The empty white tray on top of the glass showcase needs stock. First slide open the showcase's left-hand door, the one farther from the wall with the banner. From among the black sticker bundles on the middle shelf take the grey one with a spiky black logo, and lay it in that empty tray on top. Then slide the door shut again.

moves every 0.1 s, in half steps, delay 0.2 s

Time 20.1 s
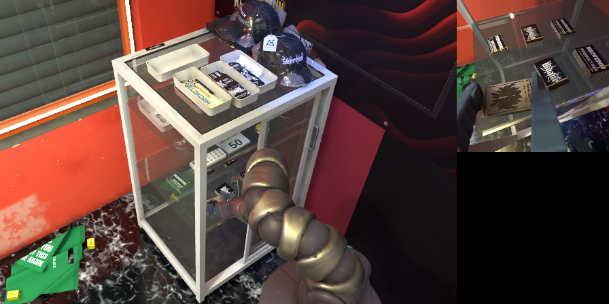C545 R511836529468560573588492546098e543730463

R547462454503480506500e654492501
R545456454503478506500e655492491
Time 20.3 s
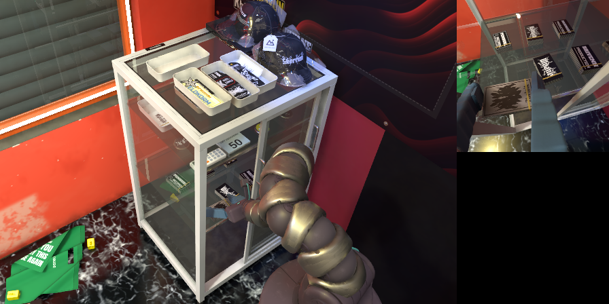C545 R514833525463559572586492551098e551729463

R545450456505476505500e651490483
R543440456505474505500e646482474
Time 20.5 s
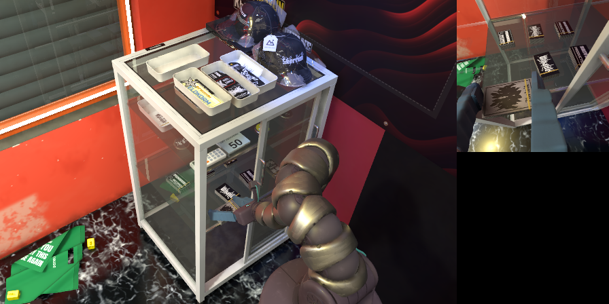C545 R521829519457558569581492558098e575728461

R540430459505472505500
R535416464505472507500
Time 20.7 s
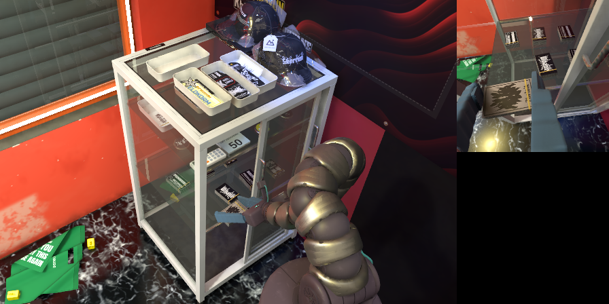C545 R525823514451557566576492564098e591726458

R528400471503468508500
R518390477503466506500
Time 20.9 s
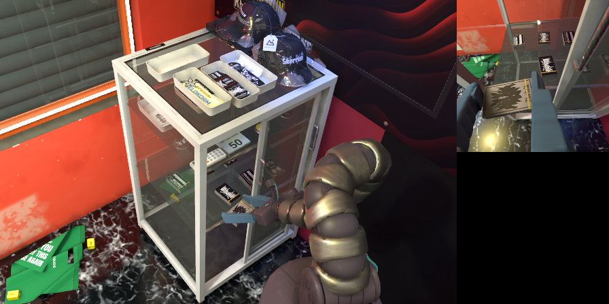C545 R528817511445555563572492569098e598724455

R510386484505468505500
R504386487503470506500
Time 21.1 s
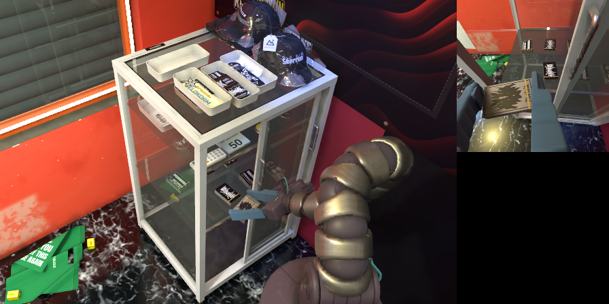C545 R531806509437553557563492577098e609718454

R503382491503474504500
R501380494502478502500
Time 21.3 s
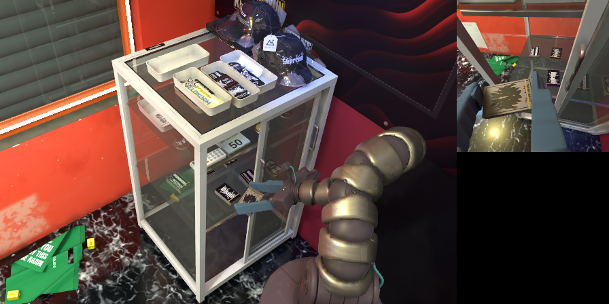C545 R531791507429551548552493585098e613699458

R501384492500482500500
R501382494498486498500e461376486
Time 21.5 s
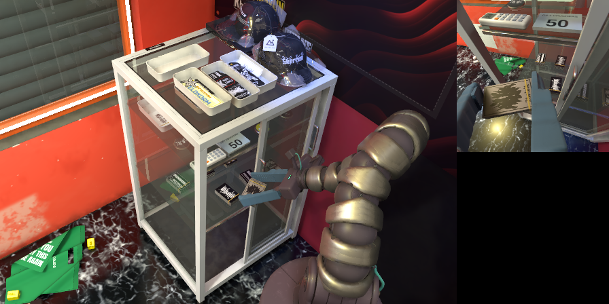C545 R531781507426551544547492588098e612691459

R501378496497490494500e451372474
R504380497497494492500e438372466
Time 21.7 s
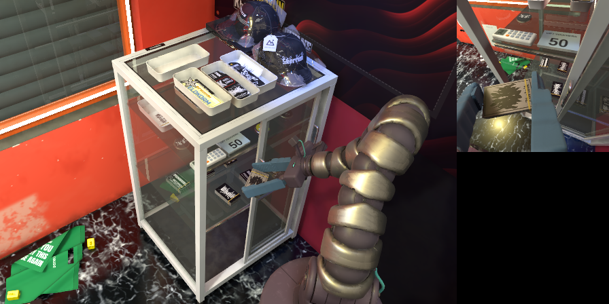C545 R531769507424552539541492591098e608677459

R503382495494500491500
R504380497492504489500
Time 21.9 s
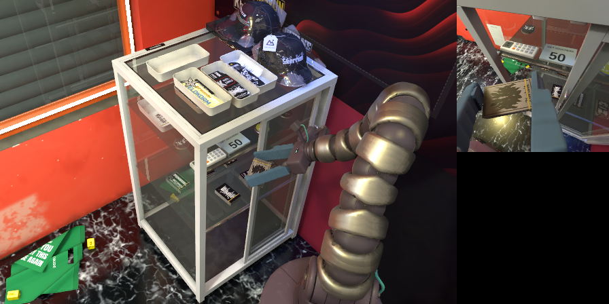C545 R532756507424555536538492592098e603662456

R504380499494504487500
R503380504494506487500
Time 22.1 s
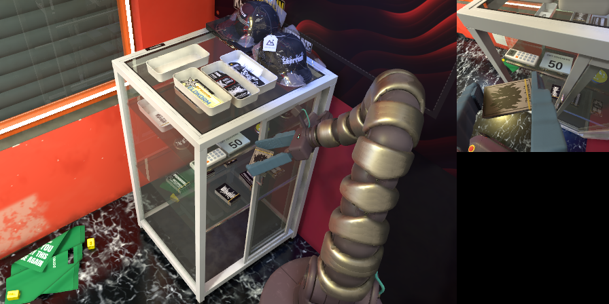C545 R532740506428560535539493592098e590642448

R498382511494508487500
R487386522494510489500
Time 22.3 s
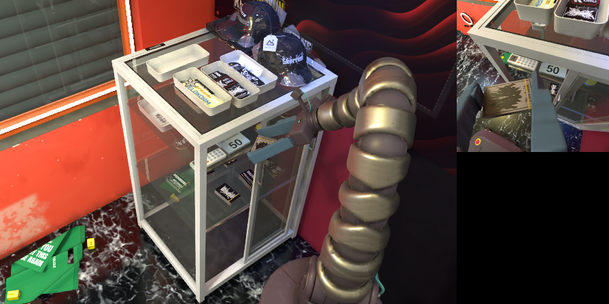C545 R532727506432565534540494591098e581631441

R473400543499512492500
R457418560501514496500e434480495
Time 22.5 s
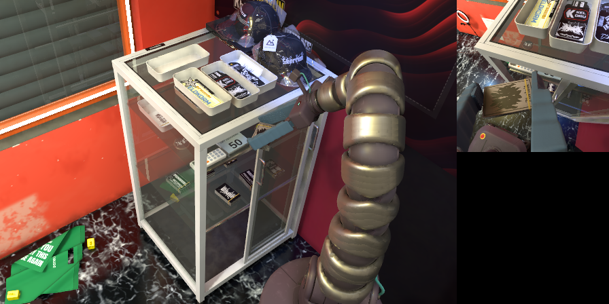C545 R531718508436569534542494591098e576627438

R446444576504518501500e443498513
R437466585507520505500
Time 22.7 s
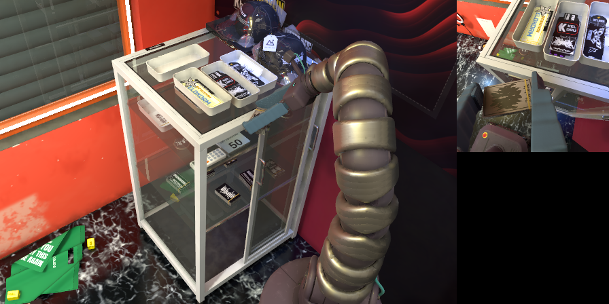C545 R527708513440571536545494589098e567622435

R434480590510518509500
R435490588510518509500
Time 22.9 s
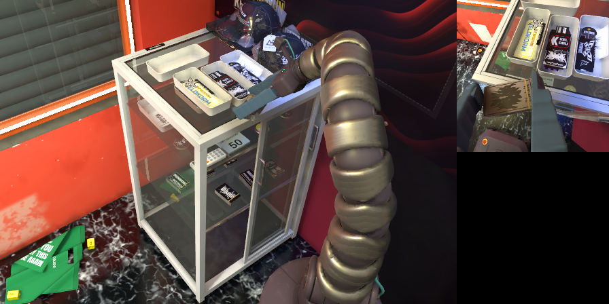C545 R519703524442571541552493585098e558623438

R436492590510520509500
R433496588510518509500
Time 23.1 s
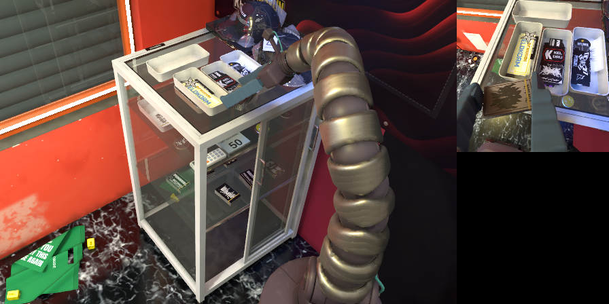C545 R512703534443568546557493582098e554625443

R433492588511518508500
R433494588510518509500
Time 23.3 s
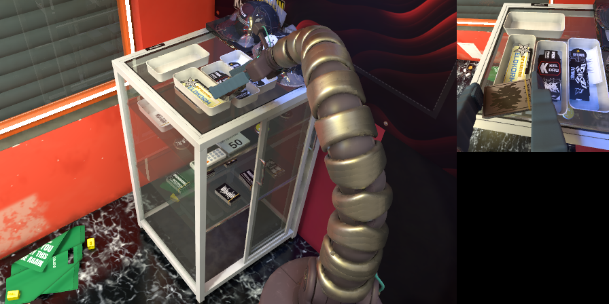C545 R505703543444566551562493578098e550629448

R436492590510518509500
R436492592511518508500
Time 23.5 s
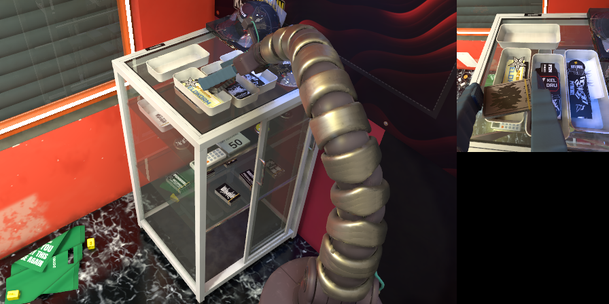C545 R497703553446564556567493574098e546633453

R432492590511518508500
R427492587512516510500
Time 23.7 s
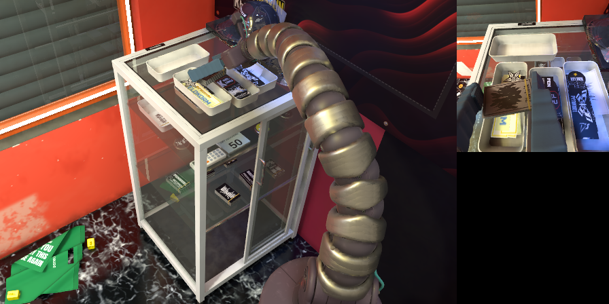C545 R492703560448562559571492570098e544636456

R425488583512514510500
R430490577510512511500
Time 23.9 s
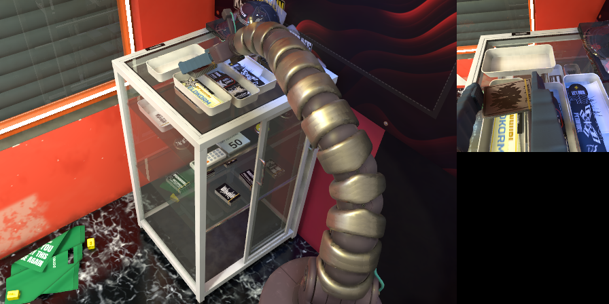C545 R485703570452560564576492565098e541642462

R446492564510512509500
R463494545507510507500
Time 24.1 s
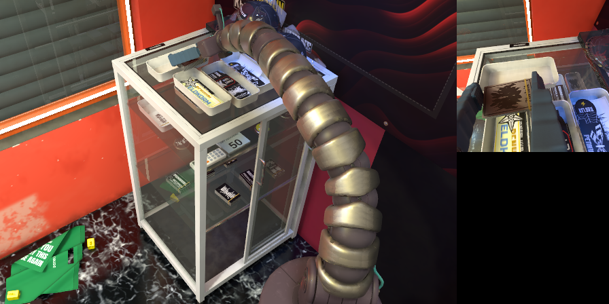C545 R478703579454557568579492561098e538648469

R481492521
hold
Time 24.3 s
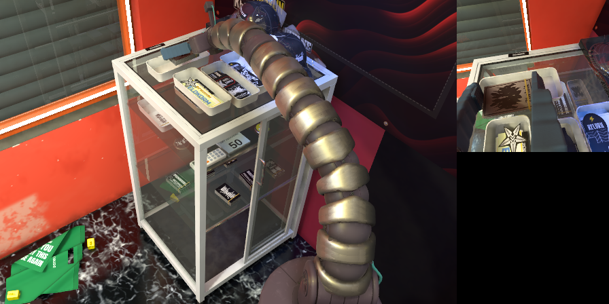C545 R472703586455554571582493556098e533656476

R500490498
hold
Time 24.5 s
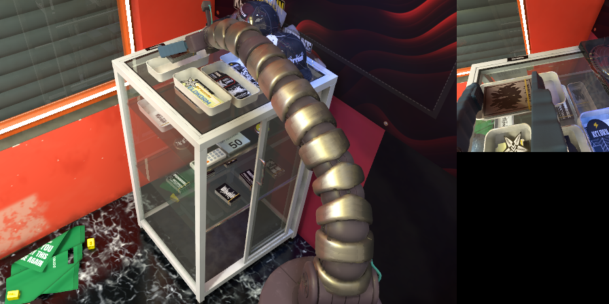C545 R472703587456553572583493556098e533657476

R496496499
R485502509
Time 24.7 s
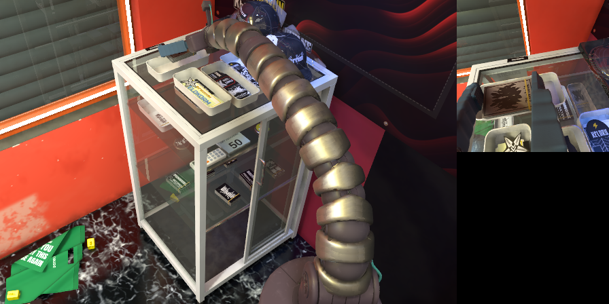C545 R472703587455553572583493556098e533657477

R477512518498500498500e474536529
R477528520495500497500e469548535
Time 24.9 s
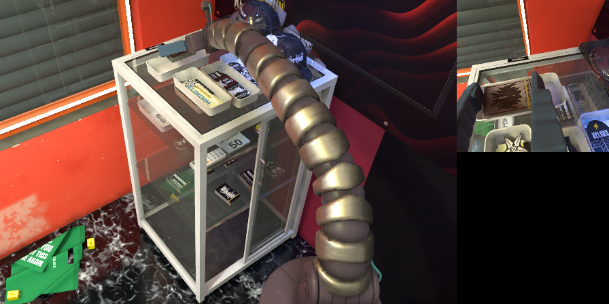C545 R471703588455553572583493556098e532657477

R483538517495500495500e468552528
R493540507495500495500e472542517
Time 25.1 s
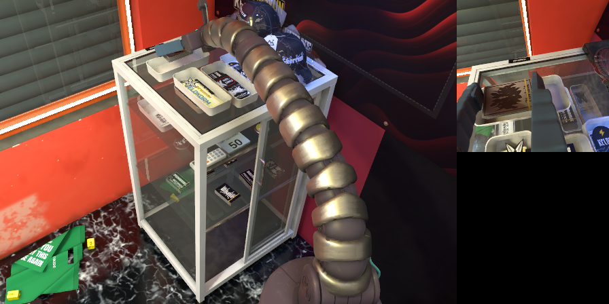C545 R468706591456555571582493556098e529663481

R498540500497502494500e477528506
R501534494497502496500e485520505
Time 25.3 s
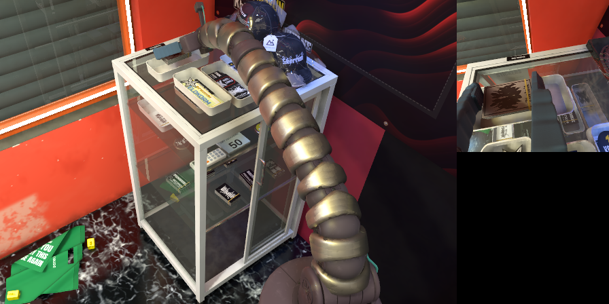C545 R467711593457557570582493557098e526667484

R501526494495500497500
R499520496
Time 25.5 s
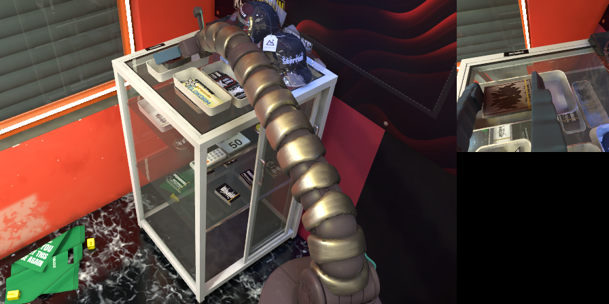C545 R467716593458559569582492556098e525668483

R500514498498500498510
R500508498
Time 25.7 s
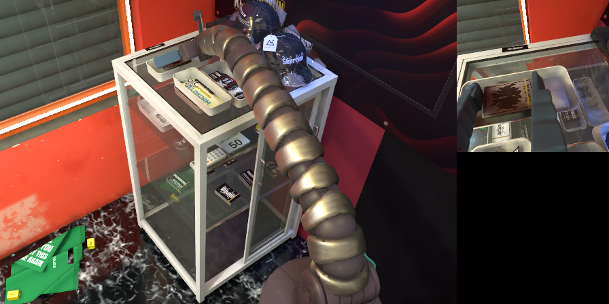C545 R467718592459560568582492557098e525669484

R499500496
hold
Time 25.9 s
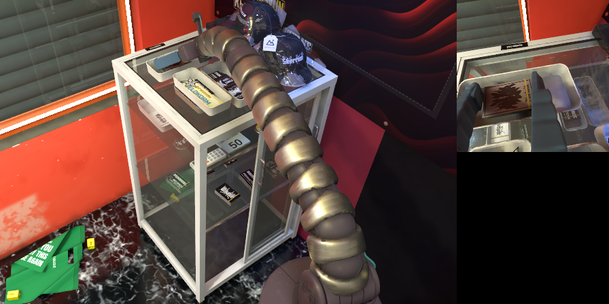C545 R467719593459561568582492557102e524671484

R501494496
R507474491
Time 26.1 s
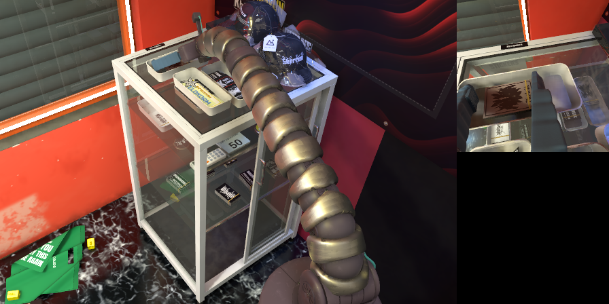C545 R467720592459561568582492557108e524671484

R513452484
R520432476
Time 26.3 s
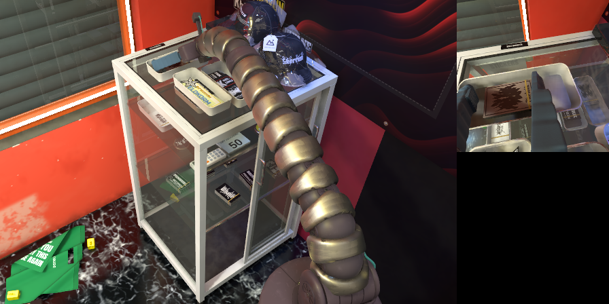C545 R467719592459561568582492557108e524671484

R524424472500500500495
R533446464500498500500
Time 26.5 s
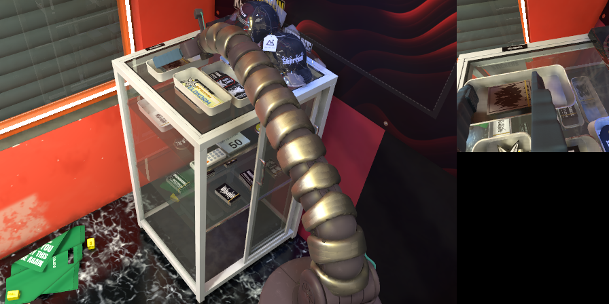C545 R470711590459560568582492556108e526663481

R540466461502496502500
R547482456500496502493
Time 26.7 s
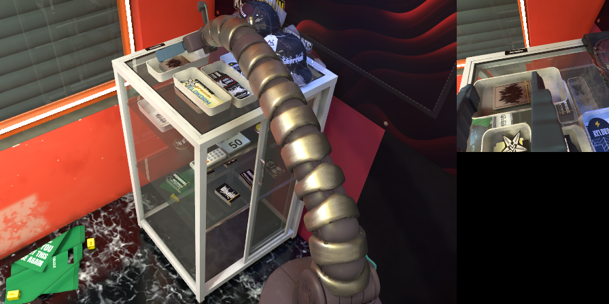C545 R472706587459560568582492557103e527659480

R552484449501494504500
R559490442503494504500
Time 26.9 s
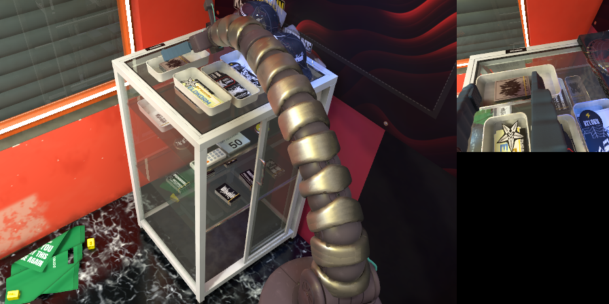C545 R478703582457558569581492558096e534648473

R570496434503494504493
R573494429503492504500
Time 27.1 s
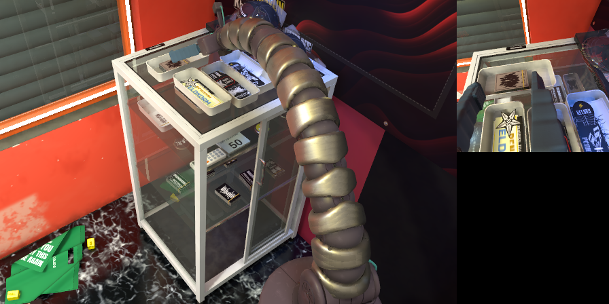C545 R485703576454556568580493560096e541642468

R577494426503492506494
R577496426503492506500
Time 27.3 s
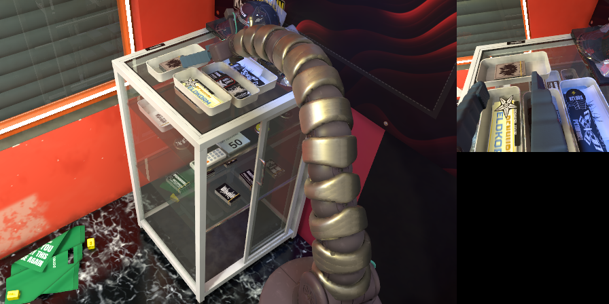C545 R491703571452554568579493561089e545640465

R577496426503492504493
R579494426503492504500
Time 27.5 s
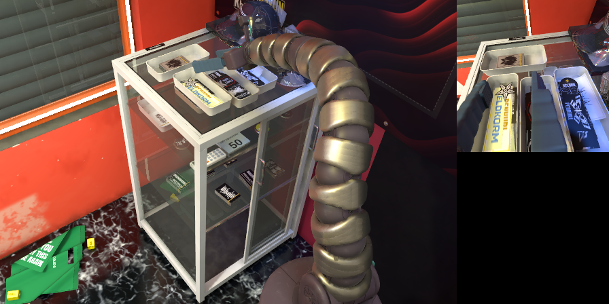C545 R502702561447551568577495564083e565638457

R579494426501490504493
R581496428501490504500
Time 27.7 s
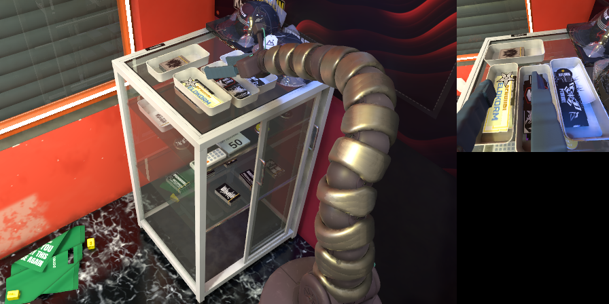C545 R508702555445549568576495565076e571638454

R582496430503490504494
R584498429503490506500
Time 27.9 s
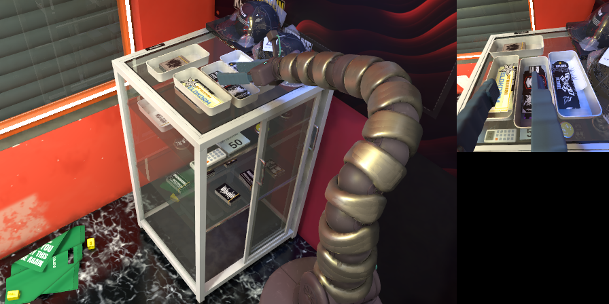C545 R518702545441546566573495568069e590640445

R582506430501490506493
R584518431501490504500
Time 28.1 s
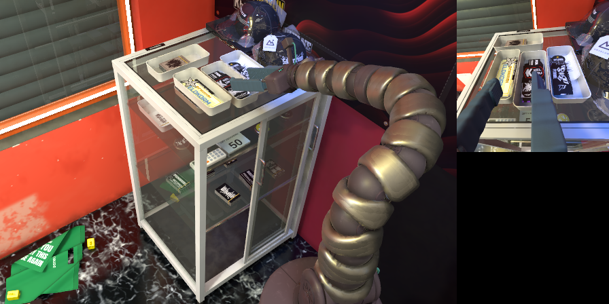C545 R525702539439544566572495570063e596642442

R577538437500488502494e577538453
R574558447500488502500e566538473
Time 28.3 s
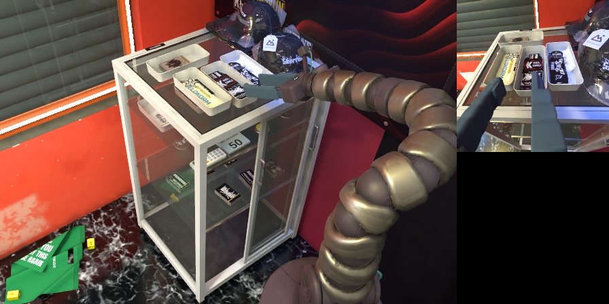C545 R533703532436541565570496572056e607646434

R562580457498486500496e552538495
R546594472496486501500e537538518
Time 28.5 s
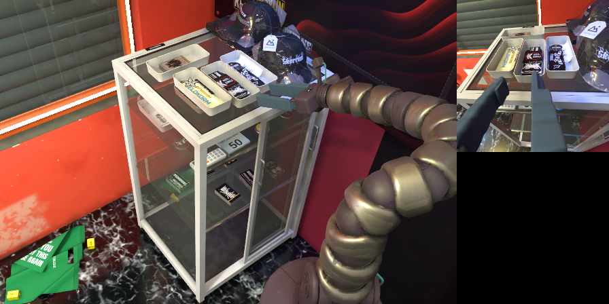C545 R541707525433539563567495574050e616651428

R534604484494488499500e527542542
R525608494493488497500
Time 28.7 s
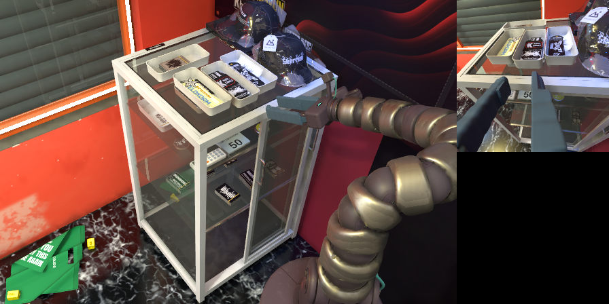C545 R547719521429538559563496578046e624659428

R518610497495488495496
R514608500495490495500
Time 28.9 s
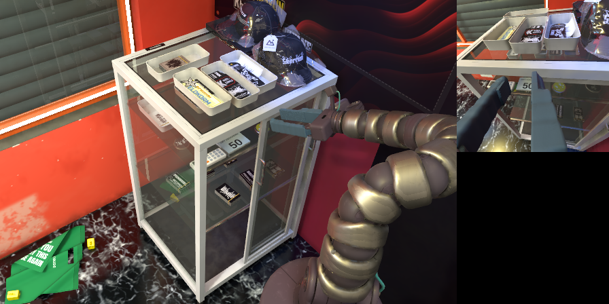C545 R550731520426539555559497580046e626665432

R514606500495492495500
R510608498495492497500e497546565
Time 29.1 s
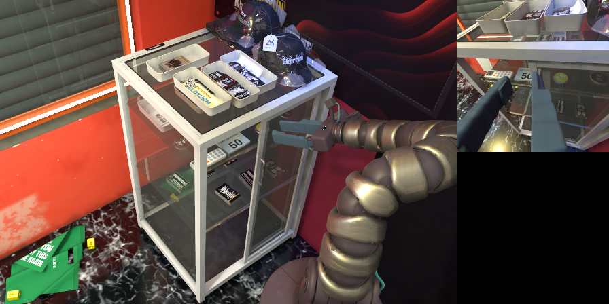C545 R552743520425540552556497583042e627673437

R512606502497492496496e492542572
R512606500495492497500e489556567
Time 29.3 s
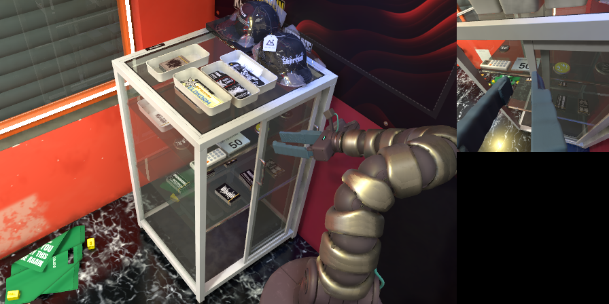C545 R553755520423541549553498585042e627679443

R510590509498490498500
R507594505497490496500
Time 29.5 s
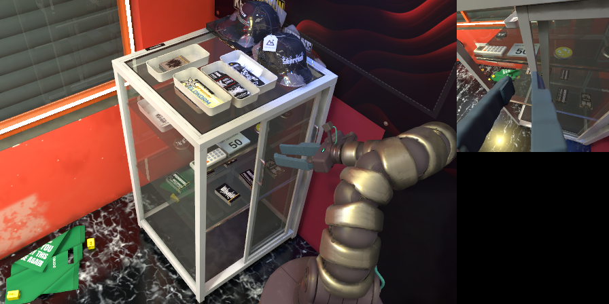C545 R555768520422543546551499586038e627686450

R508586499497494496497
R508564499499498496500
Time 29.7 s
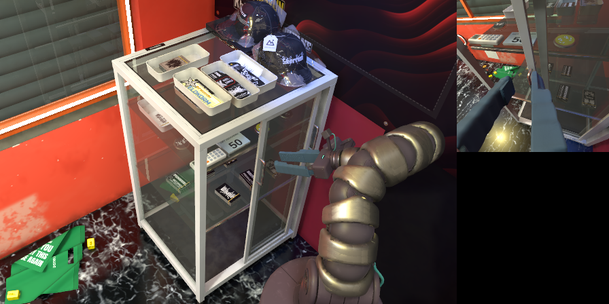C545 R555775521421543543547499588038e625690454

R504538497
R502512500500500498500
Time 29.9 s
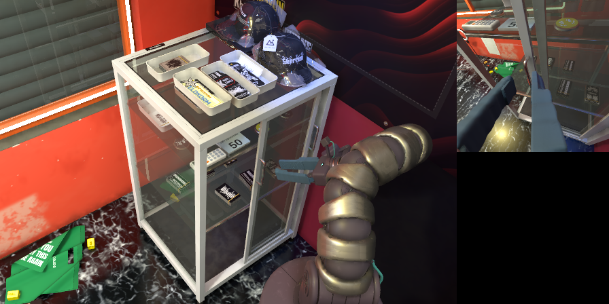C545 R556785521420544540545499589035e623697458

hold
R499498496
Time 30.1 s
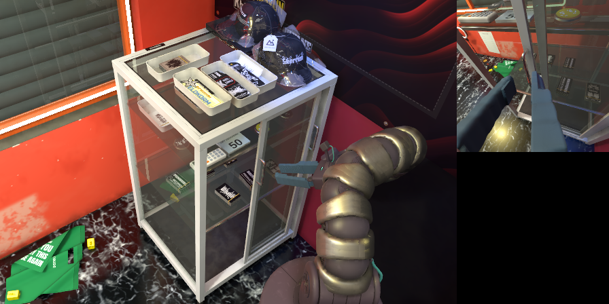C545 R556788521420544540545499589035e622701460

hold
hold
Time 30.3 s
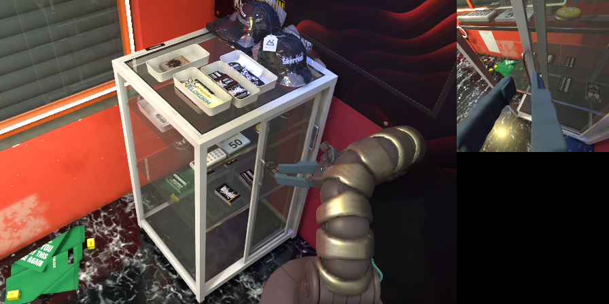C545 R556788521420545540544499590035e622701460

R483508505
R463522512500500498497
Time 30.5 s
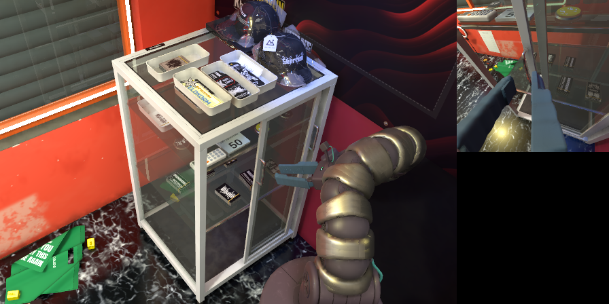C545 R556788521420545540545499590035e622701460

R452530516
R452528516500502498500
